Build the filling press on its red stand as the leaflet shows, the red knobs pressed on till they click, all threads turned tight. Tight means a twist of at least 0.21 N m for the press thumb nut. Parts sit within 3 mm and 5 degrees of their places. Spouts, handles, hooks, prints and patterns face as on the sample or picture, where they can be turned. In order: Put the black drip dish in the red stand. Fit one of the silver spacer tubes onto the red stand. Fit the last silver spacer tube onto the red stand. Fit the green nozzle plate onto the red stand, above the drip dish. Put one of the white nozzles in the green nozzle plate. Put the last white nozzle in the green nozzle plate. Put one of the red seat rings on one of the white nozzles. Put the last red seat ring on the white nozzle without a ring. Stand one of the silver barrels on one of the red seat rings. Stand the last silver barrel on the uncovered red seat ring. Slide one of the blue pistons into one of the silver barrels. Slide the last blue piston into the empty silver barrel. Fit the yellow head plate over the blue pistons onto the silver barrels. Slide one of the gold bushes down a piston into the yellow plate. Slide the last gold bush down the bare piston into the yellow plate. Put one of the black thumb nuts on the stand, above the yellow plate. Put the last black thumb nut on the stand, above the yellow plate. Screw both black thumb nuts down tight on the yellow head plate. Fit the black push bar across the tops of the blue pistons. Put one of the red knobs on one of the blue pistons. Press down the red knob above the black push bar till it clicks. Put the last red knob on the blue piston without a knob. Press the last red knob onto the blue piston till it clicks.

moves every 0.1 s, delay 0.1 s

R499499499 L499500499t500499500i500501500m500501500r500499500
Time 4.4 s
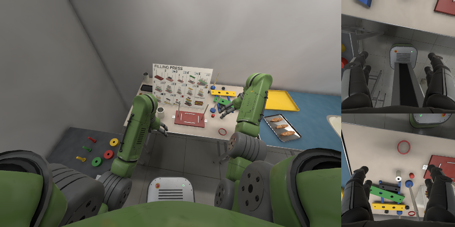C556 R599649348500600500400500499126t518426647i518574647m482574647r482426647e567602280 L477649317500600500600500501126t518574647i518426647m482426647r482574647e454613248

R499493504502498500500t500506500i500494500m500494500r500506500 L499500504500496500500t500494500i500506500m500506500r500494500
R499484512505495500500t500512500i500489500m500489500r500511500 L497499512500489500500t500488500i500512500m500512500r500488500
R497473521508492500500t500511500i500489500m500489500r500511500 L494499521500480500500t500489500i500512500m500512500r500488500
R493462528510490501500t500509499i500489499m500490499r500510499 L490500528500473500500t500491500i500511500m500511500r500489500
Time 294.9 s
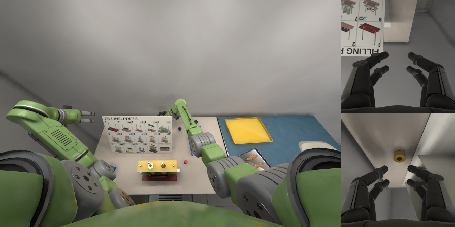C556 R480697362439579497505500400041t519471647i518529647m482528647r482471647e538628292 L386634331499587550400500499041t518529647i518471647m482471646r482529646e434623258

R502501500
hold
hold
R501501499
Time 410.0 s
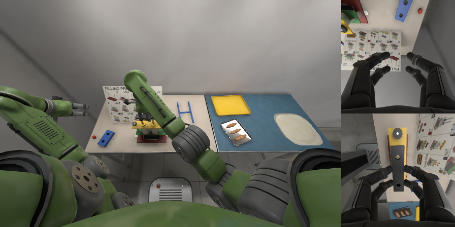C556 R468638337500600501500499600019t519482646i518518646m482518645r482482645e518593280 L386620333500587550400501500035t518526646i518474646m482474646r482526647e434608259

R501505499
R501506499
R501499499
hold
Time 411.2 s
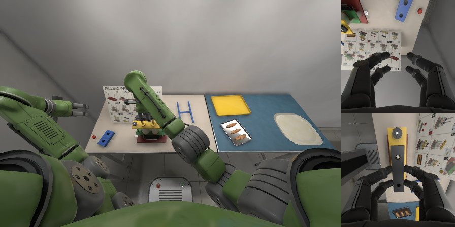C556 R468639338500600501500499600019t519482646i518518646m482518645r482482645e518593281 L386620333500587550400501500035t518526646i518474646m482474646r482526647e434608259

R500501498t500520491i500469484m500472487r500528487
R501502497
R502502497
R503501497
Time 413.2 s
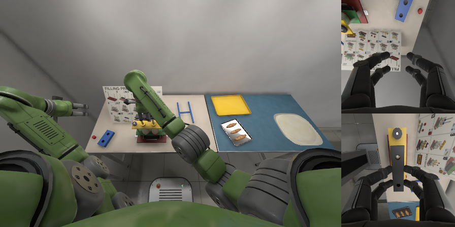C556 R468638337500600501500499600019t519482646i518518646m482518645r482482645e518592280 L386620333500587550400501500035t518526646i518474646m482474646r482526647e434608258

hold
hold
hold
R502500499500501500500
R502503499
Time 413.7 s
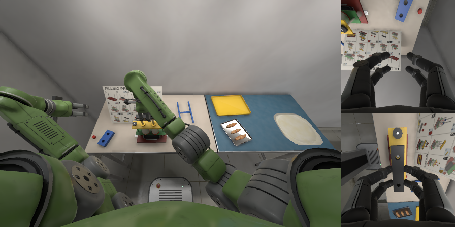C556 R468638337500600501500499600019t519482646i518518646m482518645r482482645e518592280 L386620333500587550400501500035t518526646i518474646m482474646r482526647e434608259

R501505499
R501505498
R501505498
R501505498
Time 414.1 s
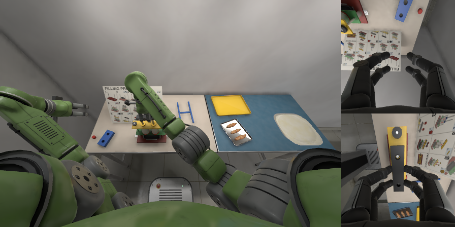C556 R468640337500600501501499600019t519482646i518518646m482518645r482482645e519594280 L386620333500587550400501500035t518526646i518474646m482474646r482526647e434608258

R501505498
R501505499
R501505499
R501504498
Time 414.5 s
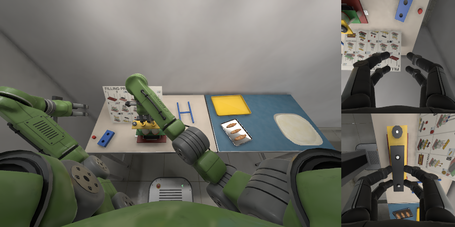C556 R468643337500600500501500600019t519482646i518518646m482518645r482482645e519595280 L386620332500587550400501500035t518526646i518474646m482474646r482526647e434608258

hold
hold
R501500499t500519492i500472486m500474489r500525489
Rt500509497i500486495m500488496r500512496
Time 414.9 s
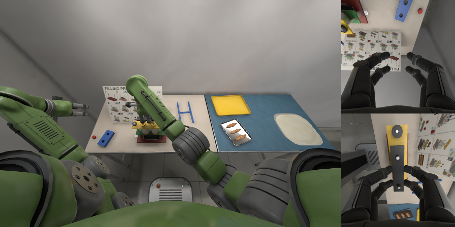C556 R468644337500600501501499600019t519482646i518518646m482518645r482482645e519596280 L386620332500587550400501500035t518526646i518474646m482474646r482526647e434608258

Rt500499500i500500501m500500501r500501500
Rt500499500i500501500m500501500r500499500
Rt500499500i500501500m500501500r500499500
Rt500498499i500501499m500501499r500498499
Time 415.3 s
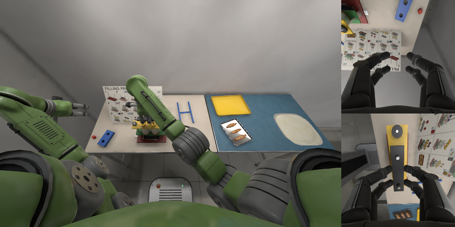C556 R468644337500600501501499600023t519480646i518520647m482520646r482481646e519596280 L386620333500587550400501500035t518526646i518474646m482474646r482526647e434608259

Rt500497499i500503499m500502499r500497499
Rm500503499
Rt500498500i500503500m500502500r500498500
Rt500498501m500502501r500498501
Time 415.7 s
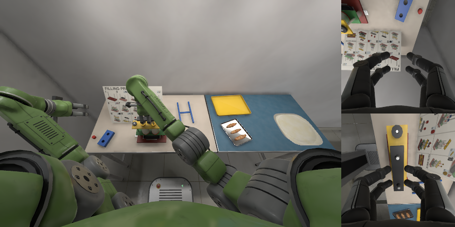C556 R468644337500600501501499600029t519477645i518523646m482523645r482478645e519596280 L386620333500587550400501500035t518526646i518474646m482474646r482526647e434608259

Rr500498501
Ri500501500m500501501r500498501
hold
Rm500501500
R502489499t500499500 L509499504
R503476499500499500500t500498500i500502500m500502500r500498500 L519500513499500500500
R516470506500497499500t500492500i500508500m500507500r500492500 L532503521498501500500
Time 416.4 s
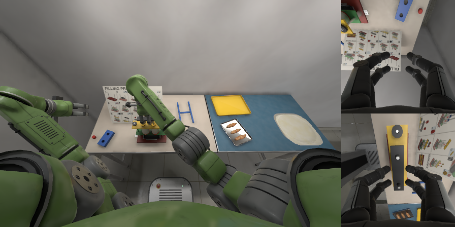C556 R468641337500600501501499600033t519475646i518524646m482525646r482476646e519593280 L388620334500587550400501500035t518526646i518474646m482474646r482526647e435608259

R534472516500495497500t500488500i500513500m500512500r500487500 L544505528498501500500
R549480523500494497500t500489500m500511500 L552508531498500500500
R558491523500494497500 L555508530498500500500
R563500520500494496500 L555510528498501500500
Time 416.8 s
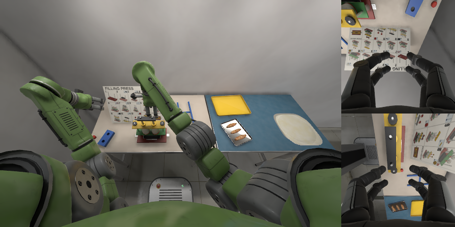C556 R484631345503600501493499600056t519463646i518536646m482536646r482464646e526588283 L407623347500589546400500500035t518526646i518474646m482474646r482526647e441611264

R564503517501495496500m500502500 L555511526
R564504514501495496500 L555513524499501500500
R564504512501494495500 L556514522
R565505509501494495500e511505501 L557515521e514520520
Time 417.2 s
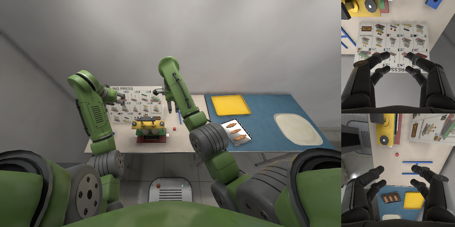C556 R511632352508600502485499599059t519462646i518537646m482538646r482463646e536592282 L431629358500590544400500501035t518526646i518474646m482474646r482526647e447614268

R565505507501495495500 L557517519499501499500
R565505504501495494500 L557519517
R566504501502494494500 L557520515
R566503498502494493500 L557522512500501500500
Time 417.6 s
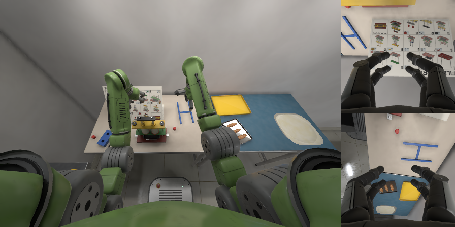C556 R539633355515599504476499597059t519462646i518537646m482538646r482463646e545596280 L455636367501591542400500502035t518526646i518474646m482474646r482526647e454620274

R566502495502494493500 L556524508
R564502492502494493500 L555528505
R564501489502494492500 L553531502500501499500
R563500486502494492500 L551534497
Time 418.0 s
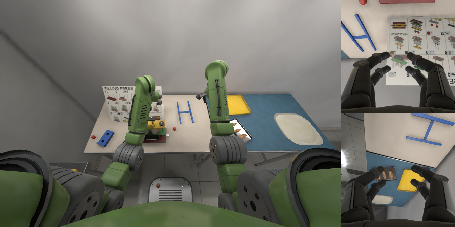C556 R568635354523597509467499594059t519462646i518537646m482538646r482463646e552604276 L480648371501591542400500502035t518526646i518474646m482474646r482526647e462623277

R562499483503494491500 L548537492500501499500
R560497478504493491500 L543541486
R558495474504493490500 L537544480
R552495472504494491500 L529547475501501500500
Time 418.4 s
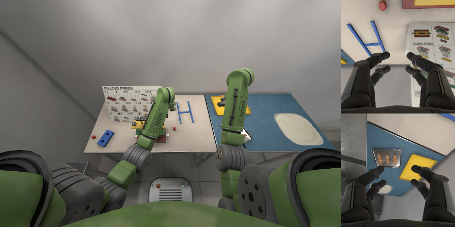C556 R595634346533593517458499591059t519462646i518537646m482538646r482463646e558612268 L500665367501591541400500503036t518526646i518474646m482474646r482526647e467629273

R543495472504494492500 L521550472e498514478
R531497476503495492500 L512548474500501499500
R520499481502497494500 L505542479
R510500489501498496500 L501534486501501499500
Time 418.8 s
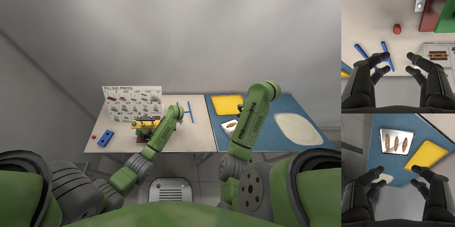C556 R613633336541588524450499587059t519462646i518537646m482538646r482463646e559618261 L509685357501591542400499504036t518526646i518474646m482474646r482526647e466635265

L499526492
L499514496
L499505498
hold
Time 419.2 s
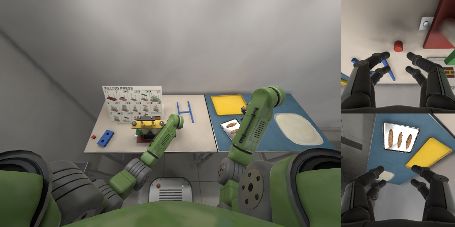C556 R615633334543587525449500586059t519462646i518537646m482538646r482463646e559619260 L509695354502591542400500505036t518526646i518474646m482474646r482526647e465637263

hold
hold
hold
hold
R497499500 L498500500
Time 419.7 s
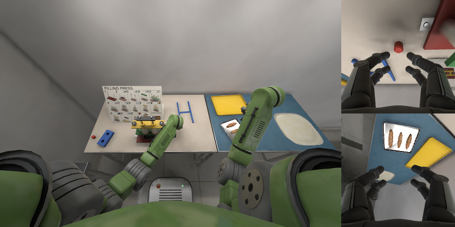C556 R615633334543587525449500586059t519462646i518537646m482538646r482463646e559619260 L509695354502591542400500505036t518526646i518474646m482474646r482526647e465637263

hold
hold
L499500499
L499506500
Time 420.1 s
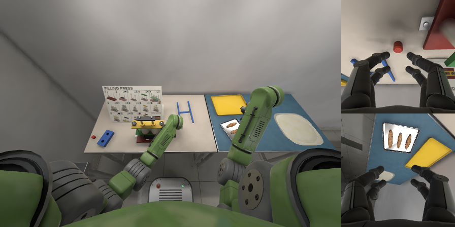C556 R615633335543587525449500586059t519462646i518537646m482538646r482463646e559619260 L509695354502591542400500505036t518526646i518474646m482474646r482526647e465637263

L500513501
L500515500
R499500499 L499513499
L499507499
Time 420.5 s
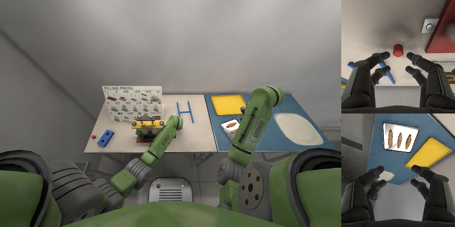C556 R615633335543587525449500586059t519462646i518537646m482538646r482463646e559619260 L509700354502591542400500505036t518526646i518474646m482474646r482526647e465638263

L499501499500500500500
hold
hold
Lt500498501i500502501m500502501r500497500
Lt500492501i500507501m500507501r500491500
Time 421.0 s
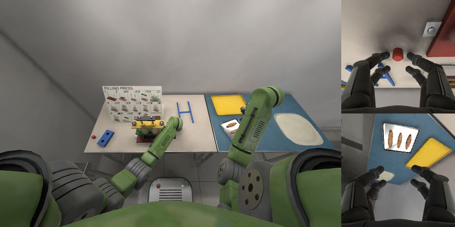C556 R615633335543587525449500586059t519462646i518537646m482538646r482463646e559619260 L509701354502591542400500505035t518526646i518474646m482474646r482526647e465638264

Lt500488500i500511500m500511500r500488500
Lt500497499i500505499m500505499r500495499
Lt500493498i500511497m500511497r500489497
Lt500490495i500516494m500514494r500486494
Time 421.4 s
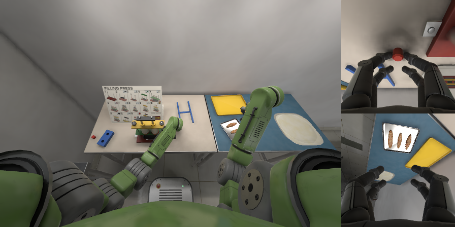C556 R615633335543587525449500586059t519462646i518537646m482538646r482463646e559619260 L509701354502591542400500505021t518519647i518481646m482483646r482516646e465638263

Lt500487495i500516494m500515494r500485494
Lt500487495i500516494m500511496
Lt500488496m500506498r500495498
hold
